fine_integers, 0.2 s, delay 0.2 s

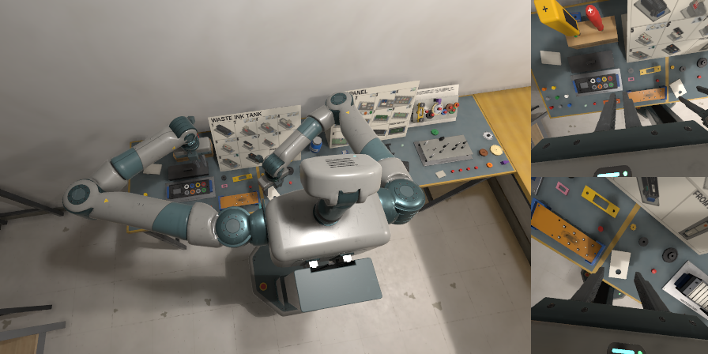R 322 84 91, 0 0 -100, 44 -90 0, 70. L 415 370 261, 0 0 -100, 0 -100 0, 16. Base. Camera -93 177 1265, 38 -5 -92, -16 -99 -1
32226,8432,9057,30563,7098,33,6969,41544,37040,26086,31414,4,26,1556,0,0,0

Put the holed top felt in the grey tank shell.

32307,8473,6899,30566,7096,41,6969,41525,37119,26057,31407,9,24,1556,-3,-4,1
